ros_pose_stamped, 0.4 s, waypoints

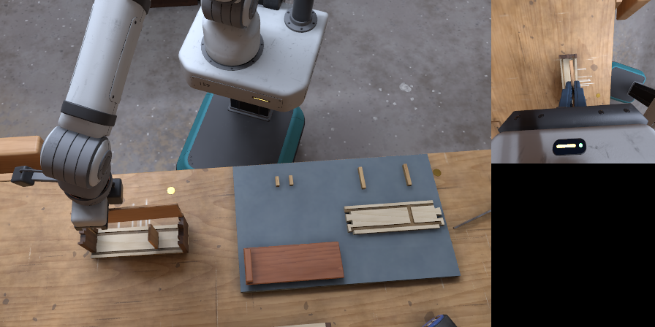R 613 -57 166, 7 -17 -98, -92 -39 0, 4. Camera 745 256 869, -39 -13 -91, -30 95 0
pose: {position: {x: 0.6130, y: -0.0565, z: 0.1657}, orientation: {x: 0.829, y: -0.551, z: 0.077, w: 0.049}}
gripper: {position: 0.0039}

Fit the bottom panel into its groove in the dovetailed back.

pose: {position: {x: 0.6134, y: -0.0618, z: 0.1597}, orientation: {x: 0.823, y: -0.561, z: 0.074, w: 0.050}}
gripper: {position: 0.0000}
